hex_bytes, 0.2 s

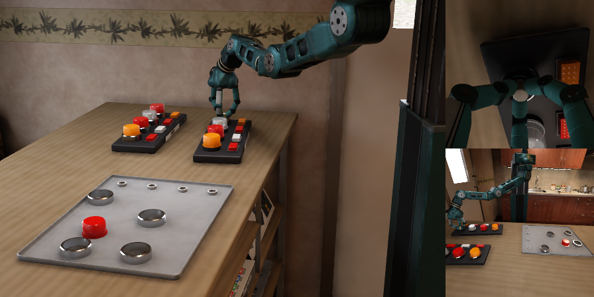R -3 506 1895, -2 100 2, 70 3 -71, 10, tips 0 -12 150, 12 7 150, -12 7 150. Base. Camera 1405, 0 31 95, 100 1 0

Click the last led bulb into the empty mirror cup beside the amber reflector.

7FE7F875B800800800B3B800800800800800800800800800800800800
